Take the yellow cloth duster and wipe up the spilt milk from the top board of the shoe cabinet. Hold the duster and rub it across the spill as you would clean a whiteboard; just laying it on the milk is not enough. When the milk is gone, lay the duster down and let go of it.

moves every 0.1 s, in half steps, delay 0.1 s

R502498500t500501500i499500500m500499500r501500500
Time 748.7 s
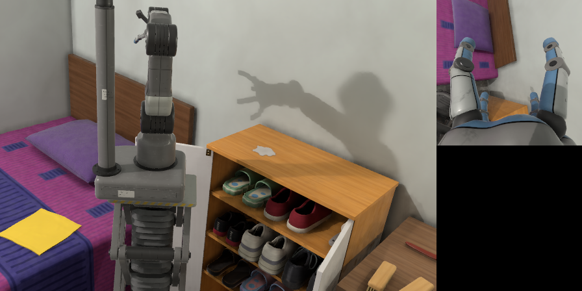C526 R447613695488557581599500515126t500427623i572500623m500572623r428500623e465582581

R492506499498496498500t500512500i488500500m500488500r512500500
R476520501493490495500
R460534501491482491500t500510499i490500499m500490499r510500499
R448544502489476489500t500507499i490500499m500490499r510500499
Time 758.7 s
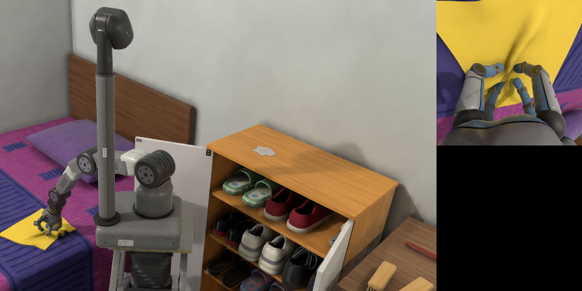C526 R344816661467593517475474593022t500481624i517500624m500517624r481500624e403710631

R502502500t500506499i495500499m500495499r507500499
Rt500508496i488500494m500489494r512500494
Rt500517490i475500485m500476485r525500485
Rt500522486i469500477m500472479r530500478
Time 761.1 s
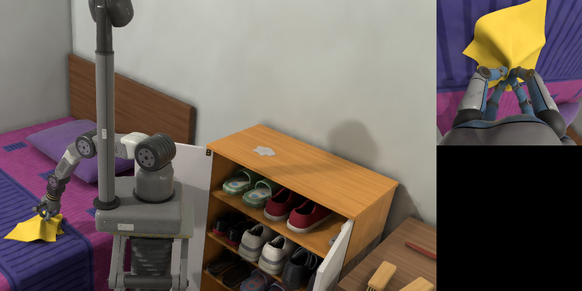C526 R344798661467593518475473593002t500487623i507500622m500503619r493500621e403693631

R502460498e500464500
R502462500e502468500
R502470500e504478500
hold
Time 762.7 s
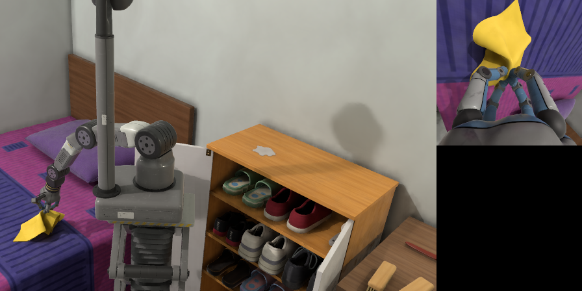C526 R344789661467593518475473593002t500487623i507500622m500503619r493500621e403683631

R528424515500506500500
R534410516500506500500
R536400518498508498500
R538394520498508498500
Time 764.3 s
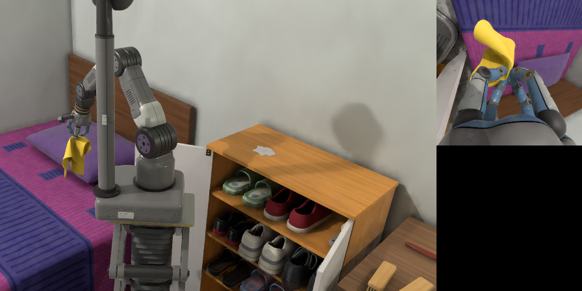C526 R376706679474594524499475597002t500487623i507500622m500503619r493500621e431614628

R557406528498516498500
R562408529500516498500
R564412529500518498500
R568412531500518498500
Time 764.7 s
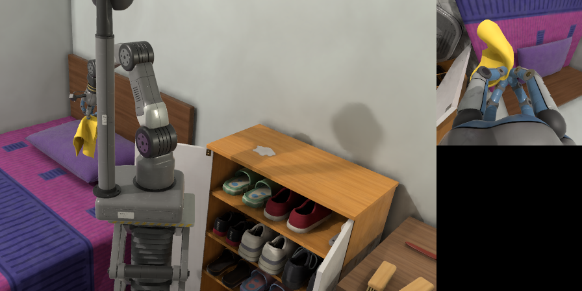C526 R388686685477594525510476597002t500487623i507500622m500503619r493500621e442607623

R570416530500520498500
R574422530500520500500
R580426529500522500500
R584430529500524498500
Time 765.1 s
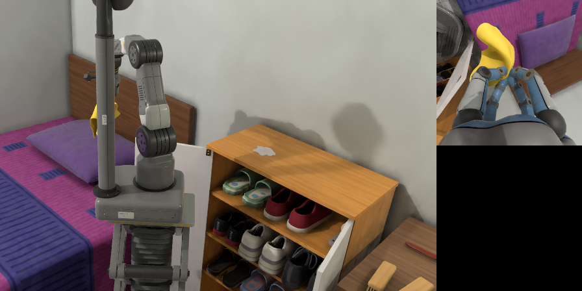C526 R403669692481594528523477594002t500487623i507500622m500503619r493500621e449604619

R588436528500526498500
R594442528498526498500
R597450525498526500500
R601456523500528500500
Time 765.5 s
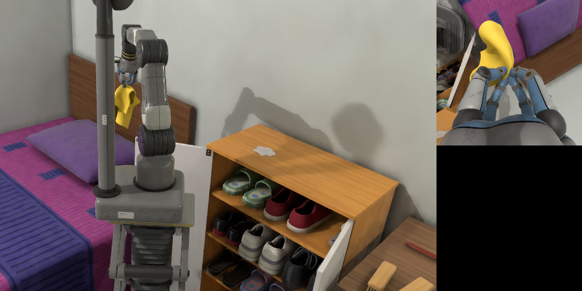C526 R422656699487595530540478589002t500487623i507500622m500503619r493500621e455602618

R605462520502530498500
R606470516500530498500r530500473
R608478510500530498500
R610484508500530500500
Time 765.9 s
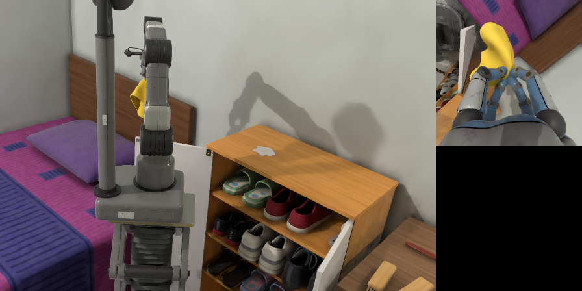C526 R445649704494595531558478578002t500487623i507500622m500503619r493500621e459602618

R611488502500532500500
R612494495500532498500
R612496489500530498500
R611498483500530498500
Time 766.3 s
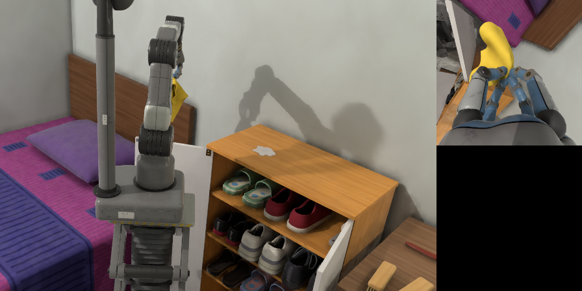C526 R469648704501595532574478563002t500487623i507500622m500503619r493500621e463602618

R610498477500532498500
R609498472500532498500
R607498466500532500500
R604500460500532500500
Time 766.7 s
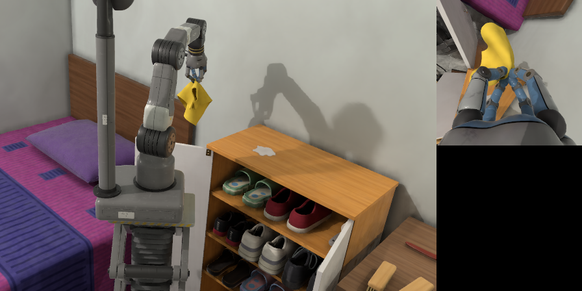C526 R492648700508595530587478545002t500487623i507500622m500503619r493500621e468602617

R600504455500530498500
R597510451500530498500
R595524447500530498500
R589536448500530498500
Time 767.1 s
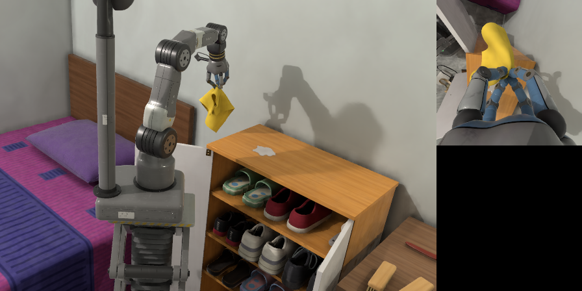C526 R514650690515595528595478524002t500487623i507500622m500503619r493500621e471602615

R581552449500528498500
R571566454500524500500
R562580461502520500500
R551588468502516498500
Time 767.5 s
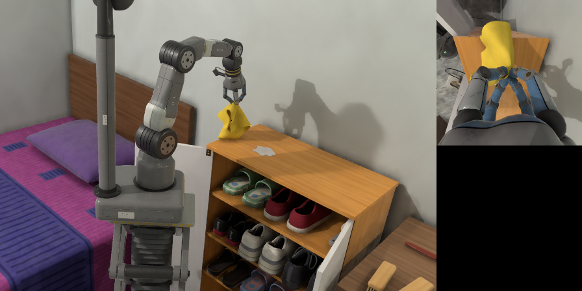C526 R531662680520595525597478506002t500487623i507500622m500503619r493500621e475602614

R538588478500512498500
R528584485500510498500
R521572492
R514556496
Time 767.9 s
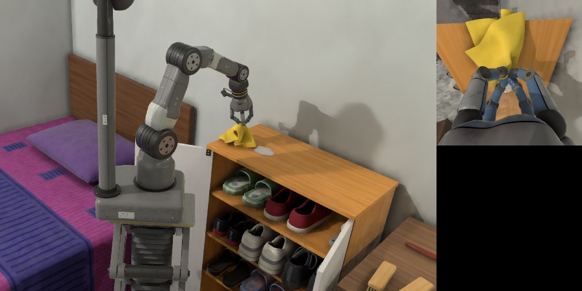C526 R539681676522595523597477498002t500487623i507500622m500503619r493500621e480604616

R508542497500502500500
R506528497
R504514498
hold
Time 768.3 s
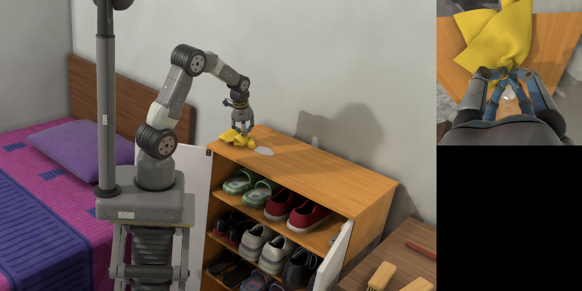C526 R541690676523595523597477497002t500487623i507500622m500503619r493500621e483606619

hold
hold
hold
hold
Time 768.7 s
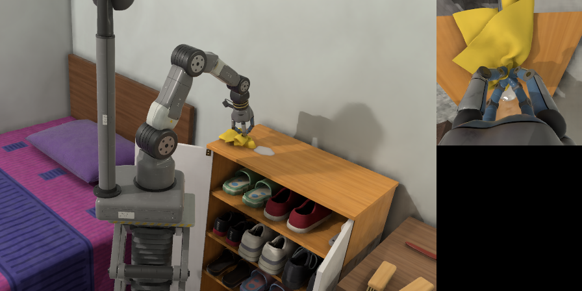C526 R541690676523595523597477497002t500487623i507500622m500503619r493500621e484606619

R500496500
hold
hold
hold
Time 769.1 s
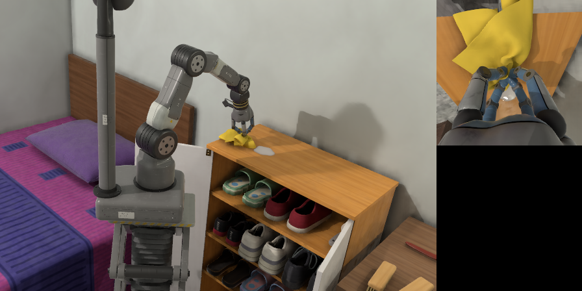C526 R541690676523595523597477497002t500487623i507500622m500503619r493500621e484606619

R514500482502506498500
R537502458502516498500
R555504437500522500500
R564504426500526500500
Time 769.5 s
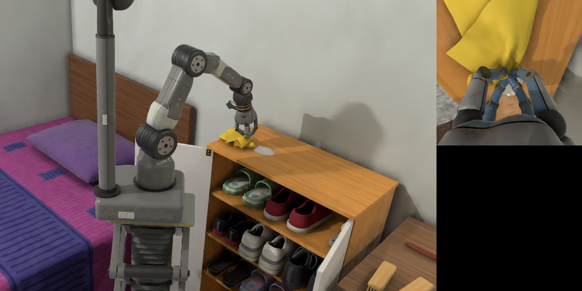C526 R546690670525594522597477490002t500487623i507500622m500503619r493500621e484606618

R568504424500528500500
R568504424500526498500
R566506426500524498500
R560504429500524498500
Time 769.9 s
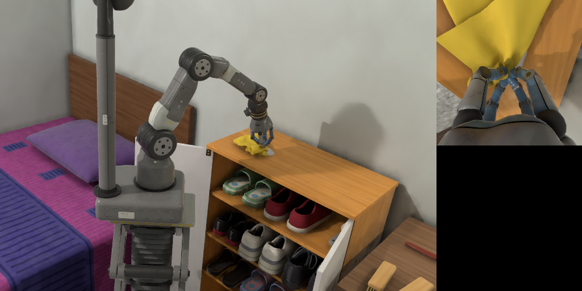C526 R561691655529594517593477472002t500487623i507500622m500503619r493500621e490607615

R530504462
R480502516500494500500
R440502557498480500500
R424500573498476500500
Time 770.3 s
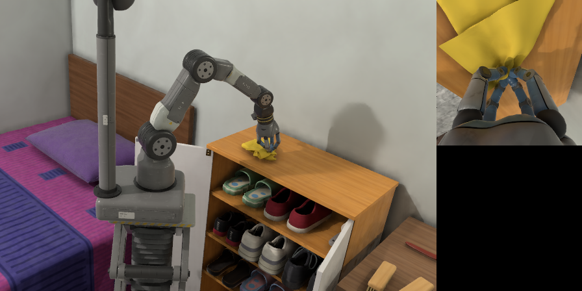C526 R563692651529594516592477468002t500487623i507500622m500502619r493500621e493608614

R422502575500474500500
R427502569500474502500
R459502543500484502500
R512502501500500500500
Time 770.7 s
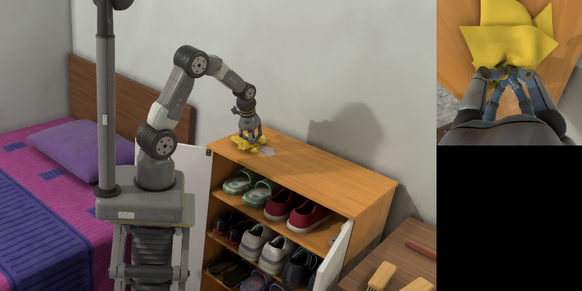C526 R547693666526594520596476486002t500487623i507500622m500502619r493500621e486606617

R551504470502512500500
R568506458502518500500
R571502456502520498500
R569502454502520498500
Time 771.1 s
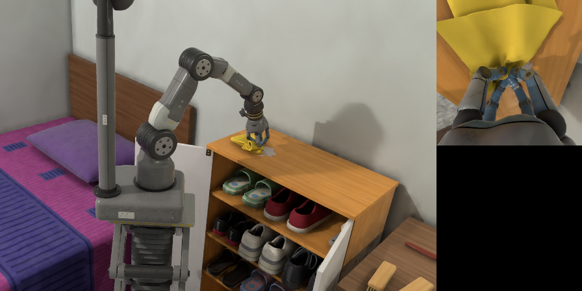C526 R558694661528594518594476477002t500487623i507500622m500502619r493500621e490608617

R567502456502518498500
R566502458502516496500
R535502486500506496500
R485502530500492498500
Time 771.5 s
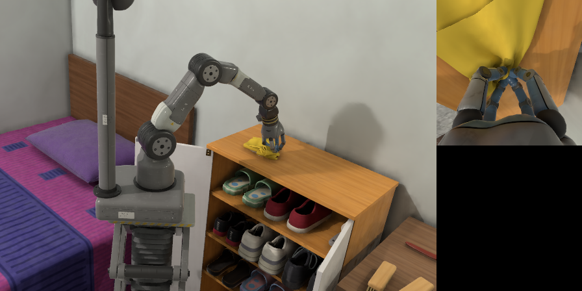C526 R572694652532594516591475465002t500487623i507500622m500502619r493500621e497611616

R447502566500480500500
R431502582500476500500
R429500583500474500500
R432502578500476502500
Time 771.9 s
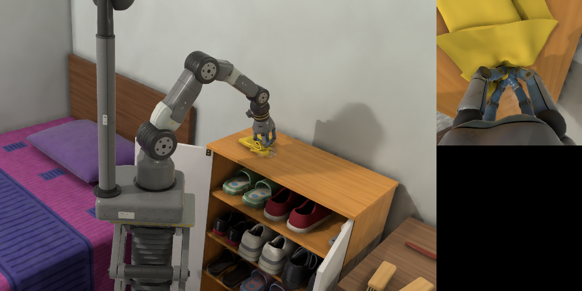C526 R561695666529594520594475479002t500487623i507500622m500502619r493500621e494610619

R465502548500486502500
R515502504502500500500
R553502472502512498500
R569504456502518498500
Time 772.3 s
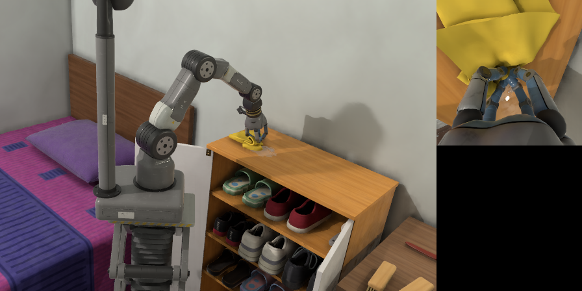C526 R557695673528593522596475485002t500487623i507500622m500502619r493500621e492611623

R573502451502518498500
R573502451502518498500
R571504454502518498500
R569504456502516498500
